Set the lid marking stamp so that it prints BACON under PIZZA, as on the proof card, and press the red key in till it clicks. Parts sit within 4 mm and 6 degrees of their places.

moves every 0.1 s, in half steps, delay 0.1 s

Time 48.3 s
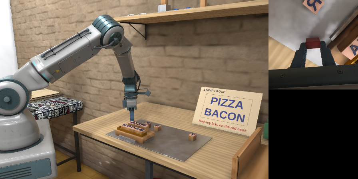C511 R494594524500600500504500400027e476485455

R489438487510514484500
R482454474517524474500
R473470464522532471500
R468482456526538472500
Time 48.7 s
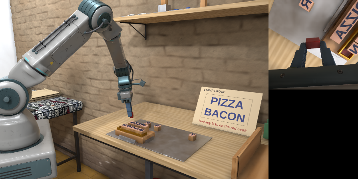C511 R491583520515598508491510401027e466471451

R465488451528544481500
R461492446525550500500
R463498445518552517500
R474506451509548529500
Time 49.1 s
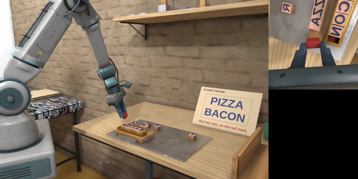C511 R483581509527594518460528413027e447455451

R480512466504534532500
R488512482500518523500
R496508493499508510500
R498504501
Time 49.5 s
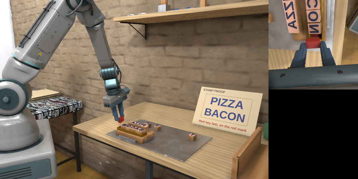C511 R480583503514598516438521424027e452456443

hold
hold
R503510497
R503518497
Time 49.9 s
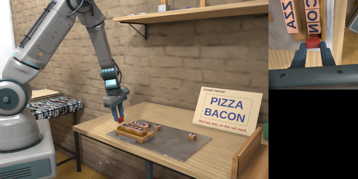C511 R480583503513598516438521425027e453456443

R503522497
R501518498
R501516498499500502500
R501514498495500503500e519516499
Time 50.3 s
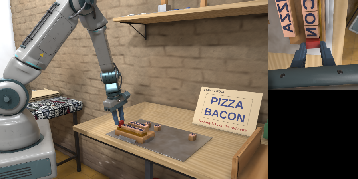C511 R480588502513598516437520425027e454458445

R502514501484502512500e541530494
R504510501476502520500
R502508501481500516500
hold
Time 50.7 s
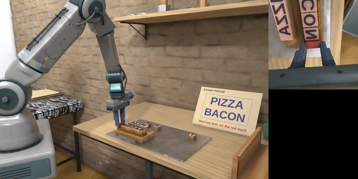C511 R481590502503600504436504424027e462464445

hold
hold
R500506500497500503500
R500512500495500505500
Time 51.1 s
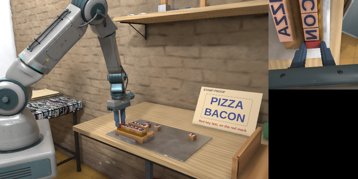C511 R481590502502600502436503423027e463465445

R500518500
R500520500
hold
R500512500
